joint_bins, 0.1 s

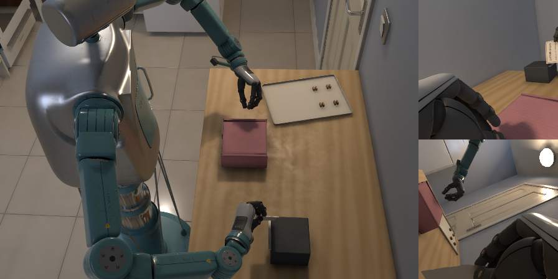R joints -7 69 -15 94 -19 45 45, 413 -333 172, 58 41 -70, 14 80 59, 0, tips 15 40 124, 22 52 125, 4 50 126. L joints 80 45 -127 80 28 33 77, 459 153 112, -15 -60 -78, -72 61 -33, 6, tips 15 -36 125, 21 -57 125, 4 -57 126. Torso joints 441. Base. Camera 260 -1015 1309, 3 65 -76, 99 -11 -5

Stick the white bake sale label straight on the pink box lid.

131 127 122 142 125 114 132 0 128 128 128 128 128 128 128 128 128 128 128 128 128 128 128 128 16 128 128 128 128 128 128 128 128 128 128 128 128 128
